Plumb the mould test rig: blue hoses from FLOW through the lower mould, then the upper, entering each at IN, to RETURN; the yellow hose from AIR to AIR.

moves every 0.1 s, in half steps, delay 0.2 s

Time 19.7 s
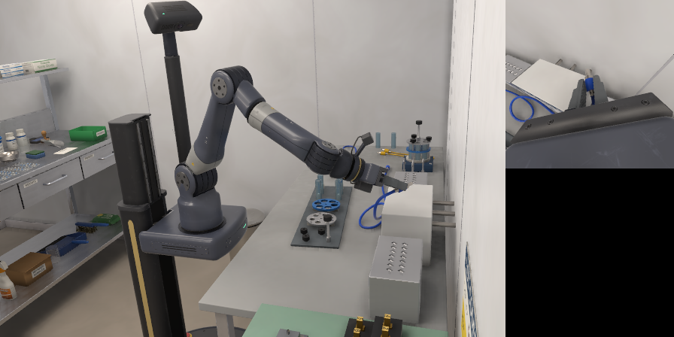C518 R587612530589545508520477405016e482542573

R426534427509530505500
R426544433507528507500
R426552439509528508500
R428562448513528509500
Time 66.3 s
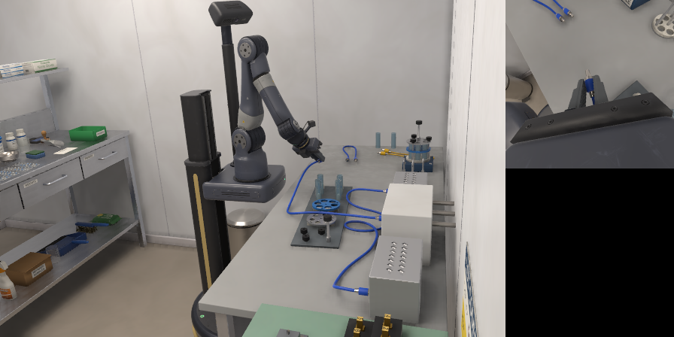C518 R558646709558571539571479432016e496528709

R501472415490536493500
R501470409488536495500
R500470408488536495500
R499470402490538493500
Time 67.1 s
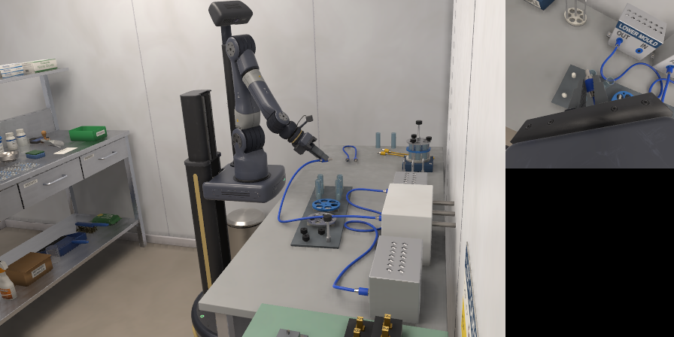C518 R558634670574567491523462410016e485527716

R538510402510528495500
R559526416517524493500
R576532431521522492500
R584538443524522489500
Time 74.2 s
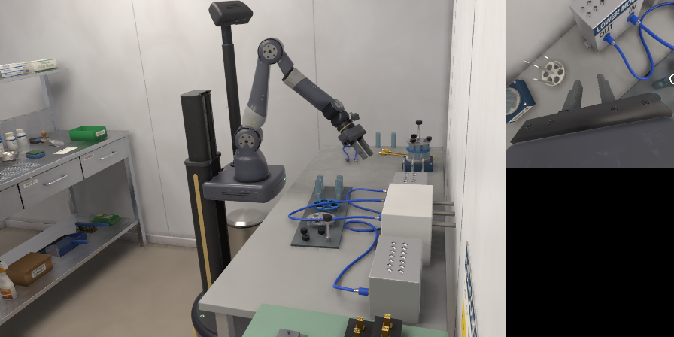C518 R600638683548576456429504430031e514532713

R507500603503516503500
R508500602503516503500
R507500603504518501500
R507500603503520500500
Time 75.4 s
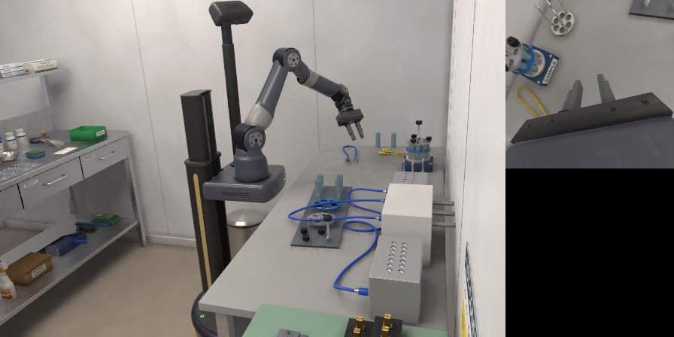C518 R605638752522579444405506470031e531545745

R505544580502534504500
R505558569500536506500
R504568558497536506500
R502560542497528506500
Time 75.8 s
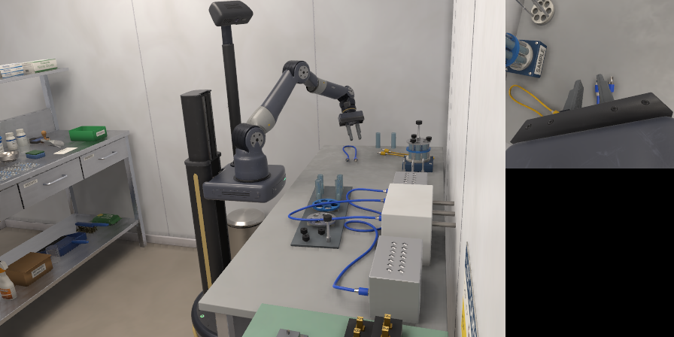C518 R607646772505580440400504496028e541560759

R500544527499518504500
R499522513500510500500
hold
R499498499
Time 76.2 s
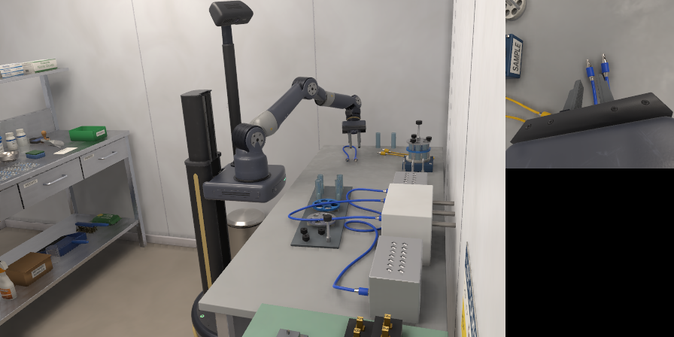C518 R607658780490578439401500515028e550579768

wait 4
R500496497
hold
hold
hold
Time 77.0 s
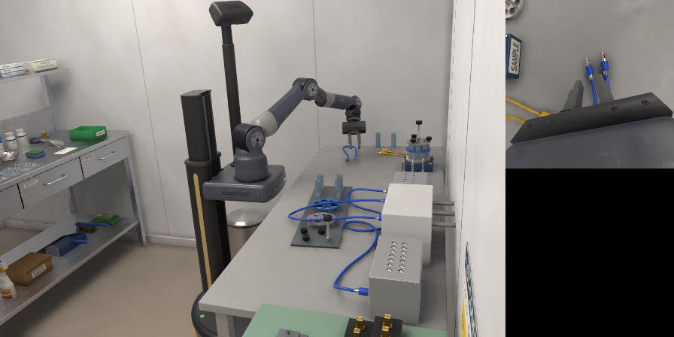C518 R607658780491579439401500516028e551580768

R497512489
R496524478
R494530471500502500500
R493530472
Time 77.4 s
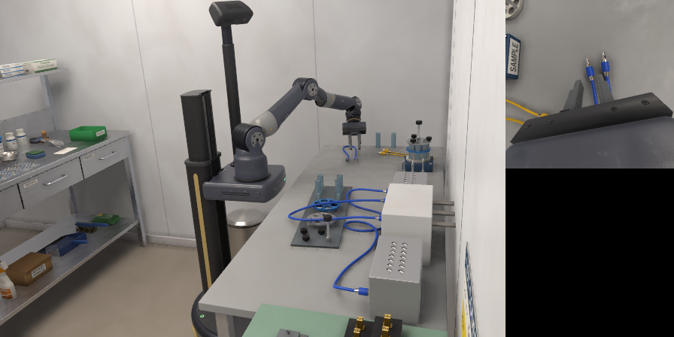C518 R607660779491579439401500516028e551580768

R495528476
R496522480
R496520483
R495516485
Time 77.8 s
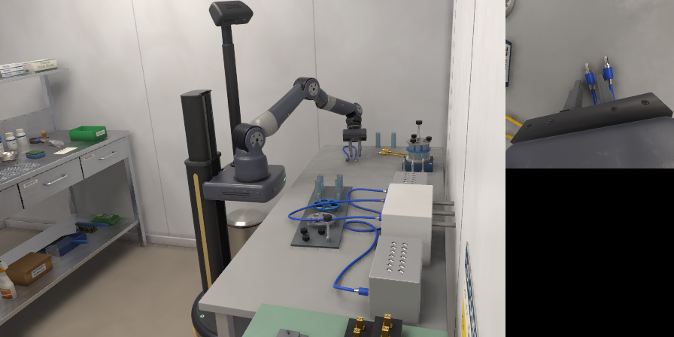C518 R607666773490579439401500516028e552580766

R497508489
hold
hold
R497498500501500501472
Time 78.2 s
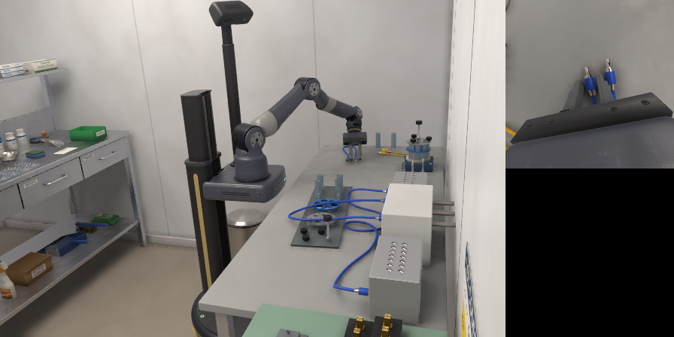C518 R606669771490579439401500517028e552580765

hold
hold
hold
R499496499
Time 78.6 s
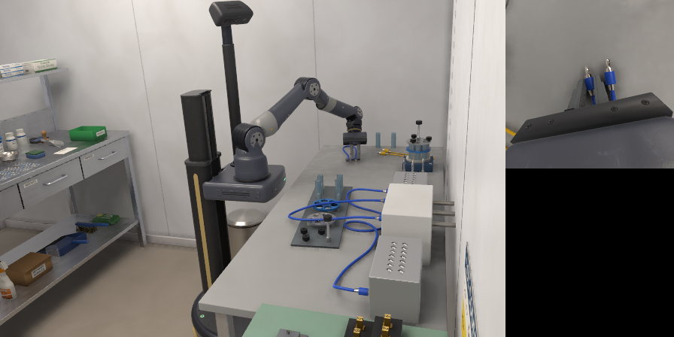C518 R606669771490579439401500517017e552579765

R499476499
R499452499500500497500
R499428499500502494500
R499410499501502490500
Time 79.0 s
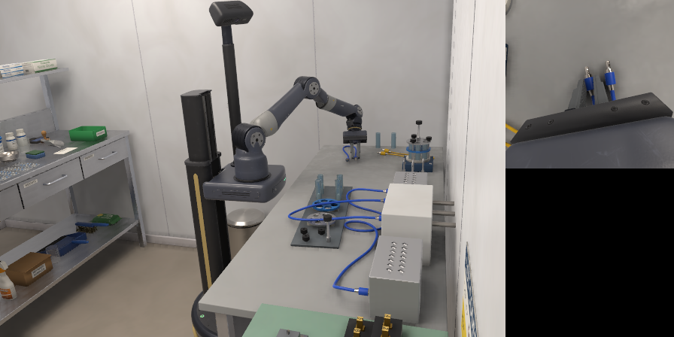C518 R606666771490579440401500516016e552578764

R499400499502502486500
R497392497503504481500
R499388499506504478500
R499388499507504477500
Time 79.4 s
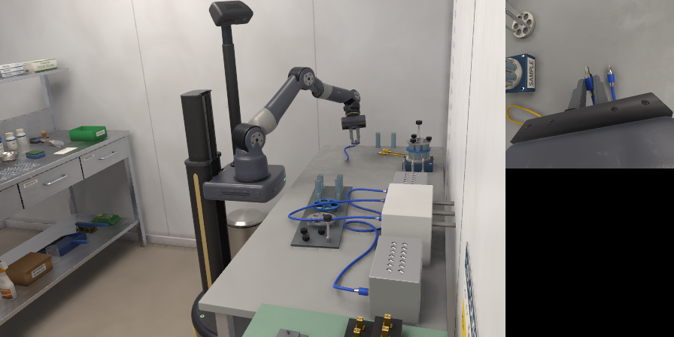C518 R606647771496580441402508518016e546567761

R499388499507504477500
R497392497507504477500
R497390497509504475500
R499388499511504475500
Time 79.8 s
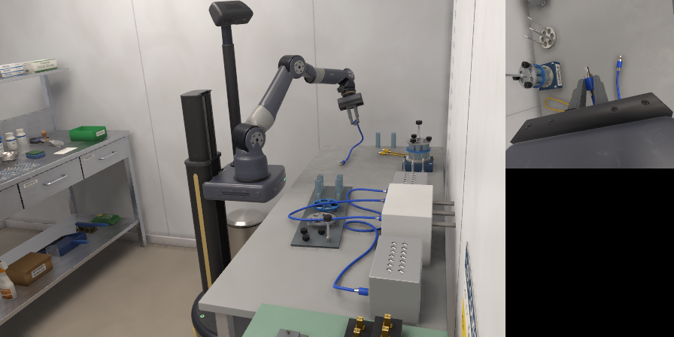C518 R606622771508583445405524522016e537553755

R499388499513506474500
R499388499513506474500
R497390497514506472500
R497390497514506472500
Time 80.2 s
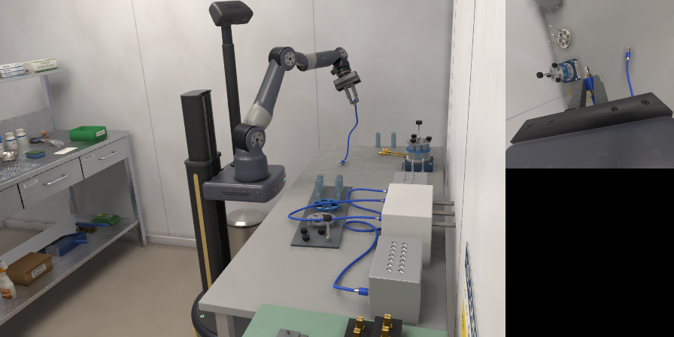C518 R606599771523584451413540528016e527544749

R495388490514508472500
R495390485514510472500
R491392471516512471500
R488398457514514472500
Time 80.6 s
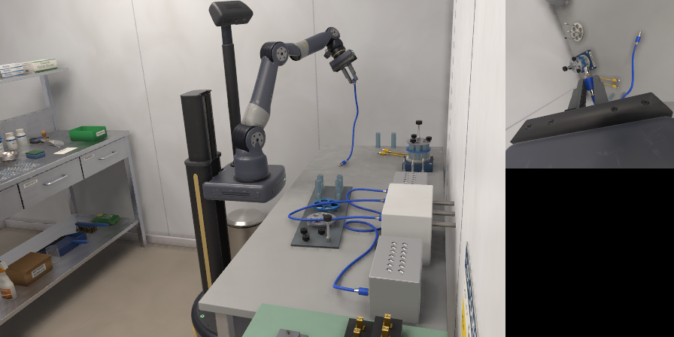C518 R606575770537583458424553537016e518537743

R483406441514518475500
R479418430514522478500
R476430416512524481500
R473444405509526484500
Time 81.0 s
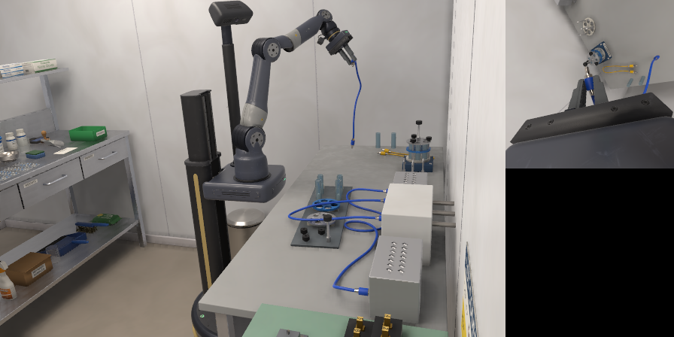C518 R603553760549579462441561552016e510532736

R471458398508528485500
R470468392506530487500
R469476391505532488500
R468478390505534491500
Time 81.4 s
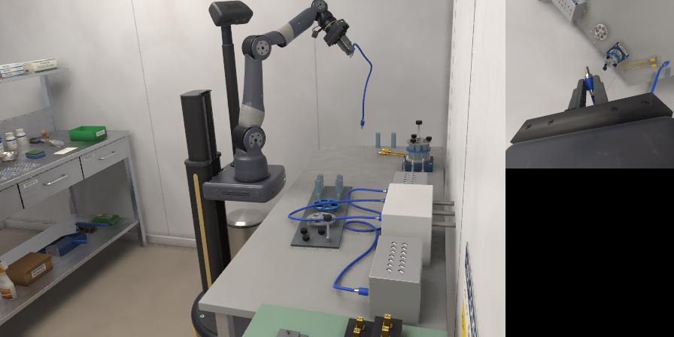C518 R597543739550576458460563566016e500529727

R469480391504536490500
R470480392505536488500
R469480394505536488500
R469482397504536487500
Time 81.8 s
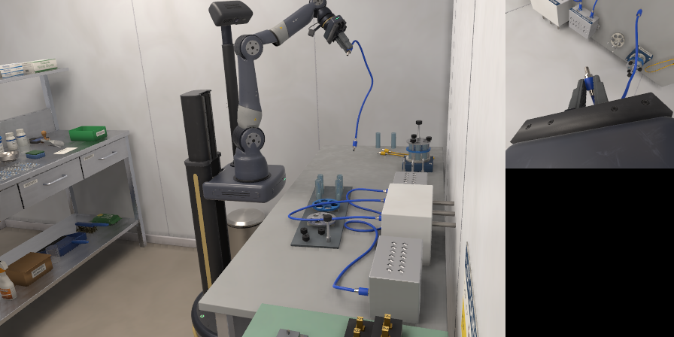C518 R591538716544574448484563576016e493527720

R472482399502536489500
R474482401502536489500
R472482402501536487500
R473482405501536487500
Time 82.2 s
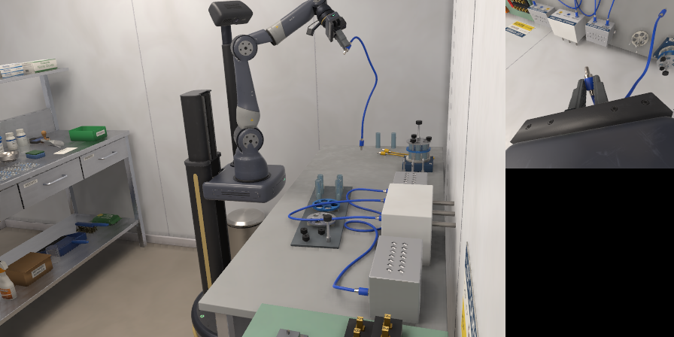C518 R585534693535572440510561579016e488527718

R473482405501536487500
R474484404499536489500
R473482405498536487500
R474484409498534487500
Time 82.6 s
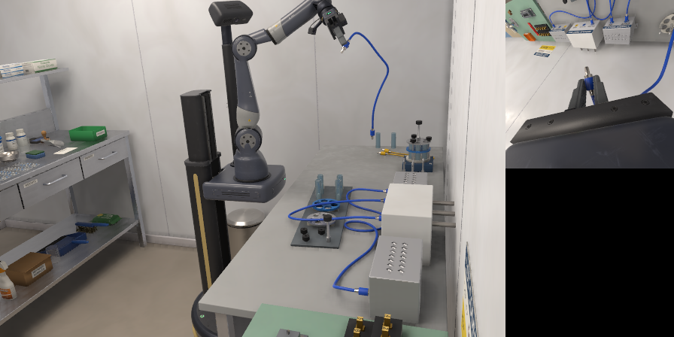C518 R579531672524570433537558573016e489527717

R478486423498528490500
R484488443498522493500
R491494471498512496500
hold
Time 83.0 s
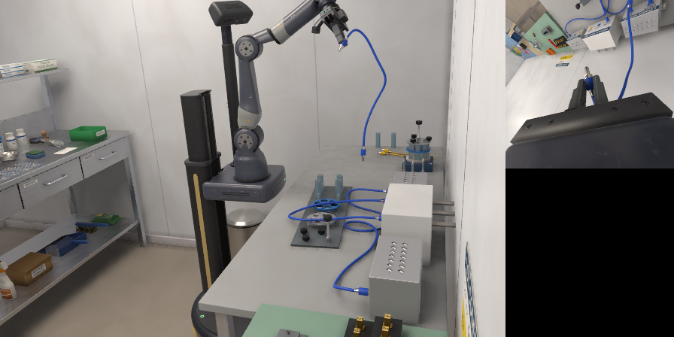C518 R574528654513568428557555562016e494527715

hold
hold
hold
R499498499
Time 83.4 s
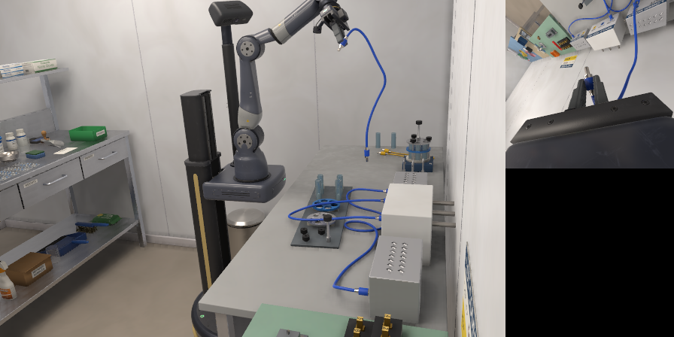C518 R573527652511567427560554559016e495527714

hold
hold
B500496500
B500487500
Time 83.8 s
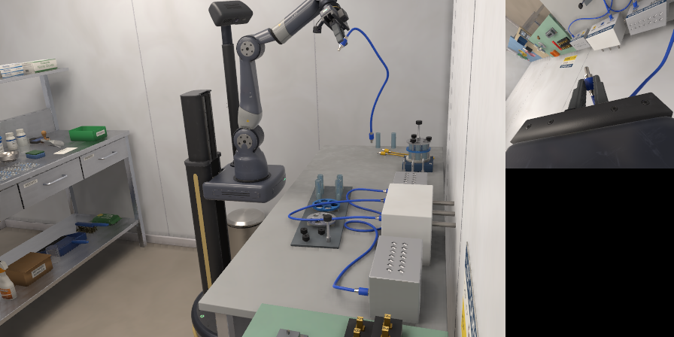C518 R573527652511567427560554559016e495527714

B500475500
B500463500
R497500494 B499453500
B499445501
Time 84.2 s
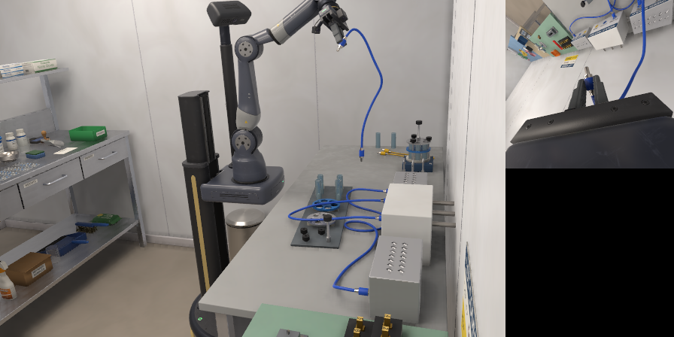C518 R571527645511567427560554559016e493527709

B500440501
B500437500
B499436500
B499439501
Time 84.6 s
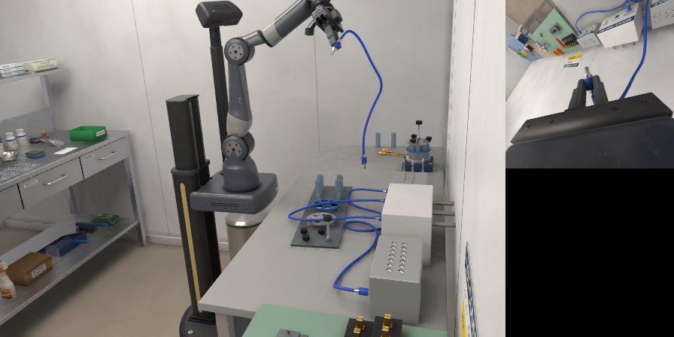C518 R562527623511567427559554559016e485527688

B500443501
B500451500
B500461500
B499471500
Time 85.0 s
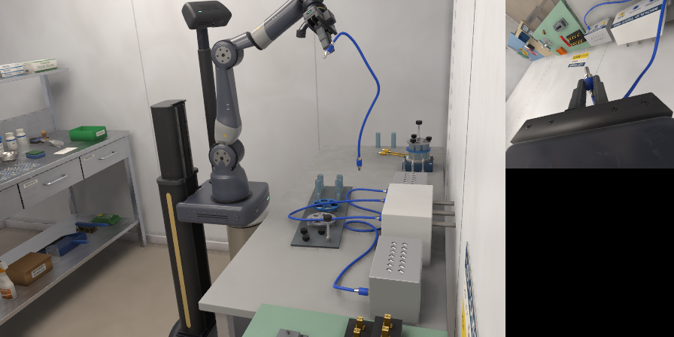C518 R553527598512567427559554560016e476527663

B500483500
hold
hold
hold
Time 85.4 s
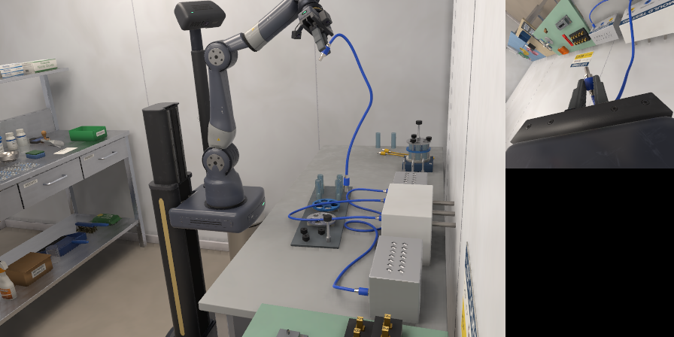C518 R549527587512568427559554560016e471527650

hold
hold
hold
hold
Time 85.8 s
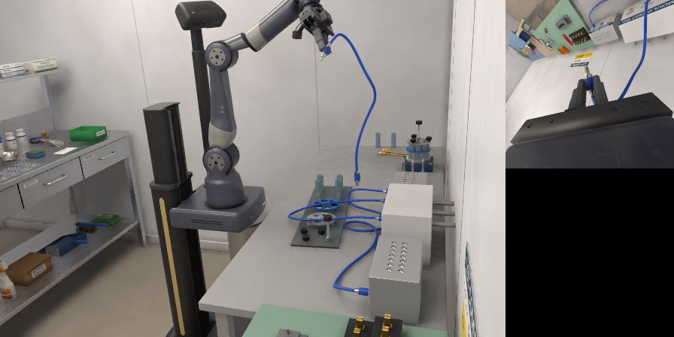C518 R550527588512567427559554559016e471527650

hold
R484500482501506499500
R466500464501512499500
R446500440504518498500
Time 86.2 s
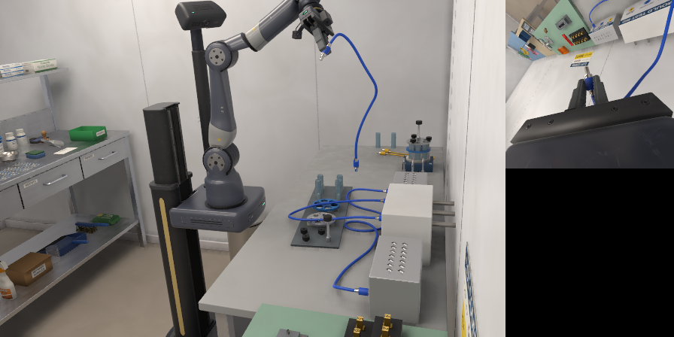C518 R549527588511567427560554559016e471527650

R433500426506522497500
R426502417504524496500
R424502417504526496500
R425504419504528496500
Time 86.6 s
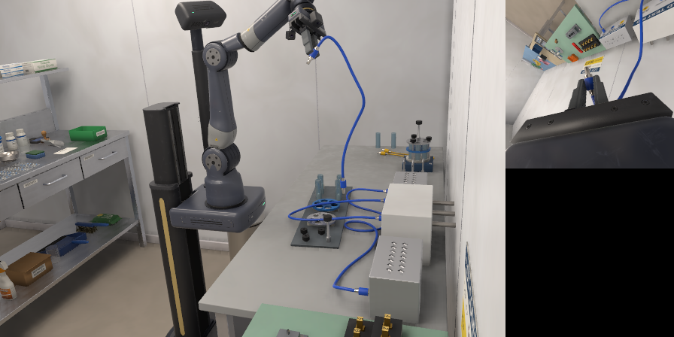C518 R537528574502570429569551552016e470527649

R427506420504528496500
R427514420507526495500
R428524424510526492500
R431544430514528491500
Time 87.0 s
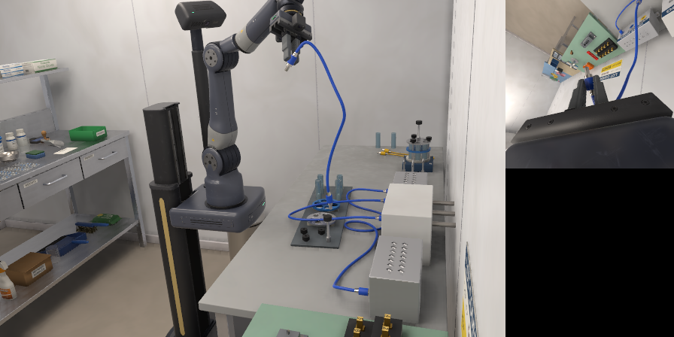C518 R521529556490573432580547539016e471528645

R441558444515528489500
R456576463521526489500
R471590482524524489500
R487600502528522490500
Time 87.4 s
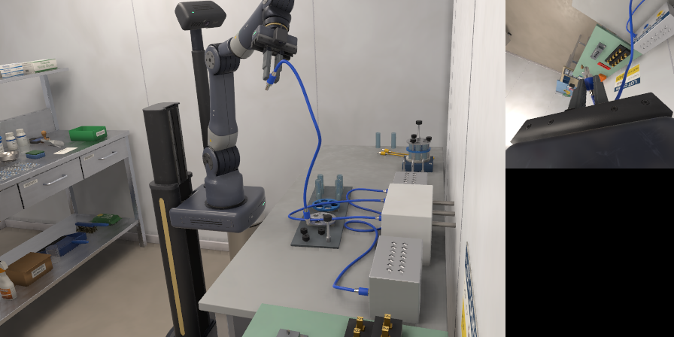C518 R507540542483581444589537526016e472529638

R502604518529520491500
R511604526529518491500
R519606530529518491500
R524604527528518490500
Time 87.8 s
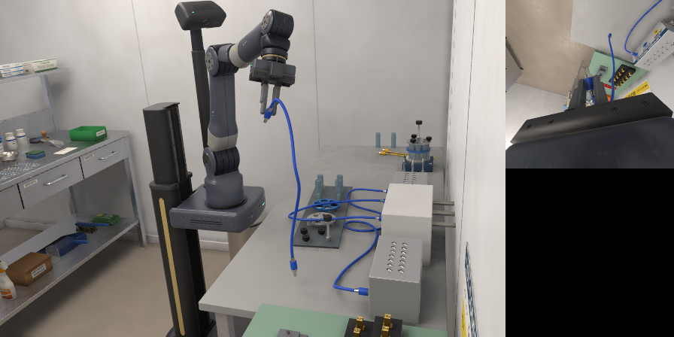C518 R506562544482592465595526517016e473530634

R529604521526518486500
R533598511522520482500
R540588504517520481500
R544580496513518480500
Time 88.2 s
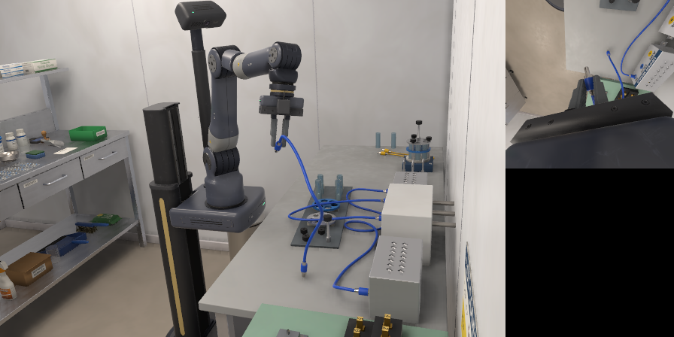C518 R511586549487598487599515508016e475531629

R548576489510520477500
R550570483506522473500
R553564480504522471500
R554560479504522471500
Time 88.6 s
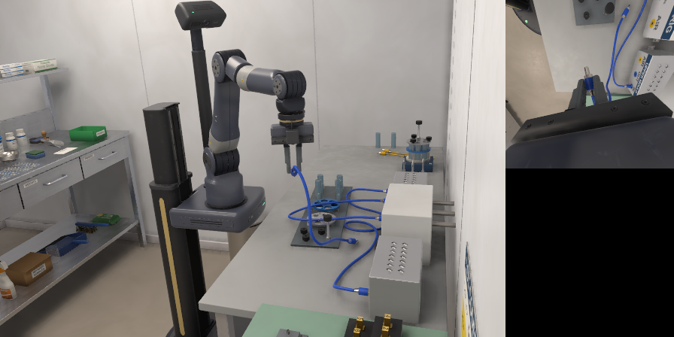C518 R521603547501600498600499493016e479534622

R554556476504524471500
R550554475503526473500
R544550475503528476500
R538544475506530478500
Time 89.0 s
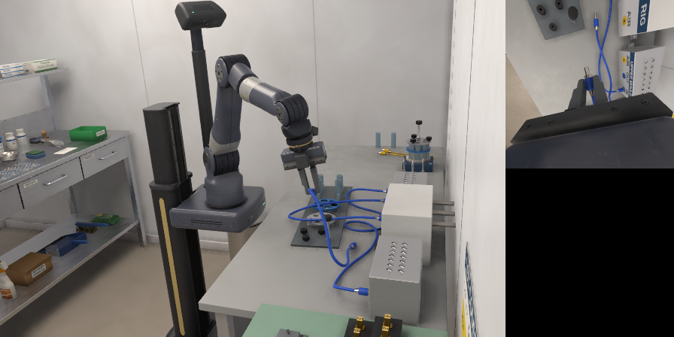C518 R533617542522598499594479475016e481538615

R531542477508530483500
R526538477508532485500
R523536478508534485500
R519532476509534487500
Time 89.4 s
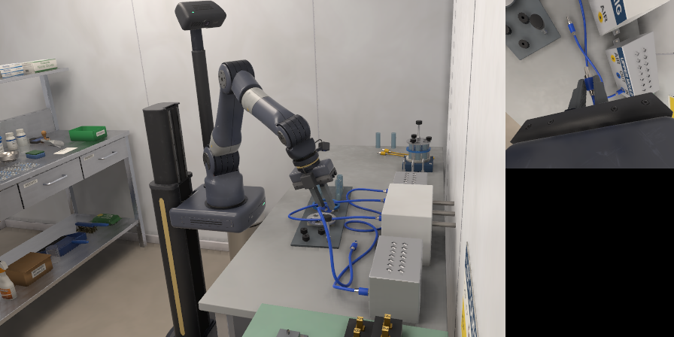C518 R541627537535594498582468453016e484542609

R513530477511534488500
R510528477511532488500
R509526478511532488500
R506526478511534491500
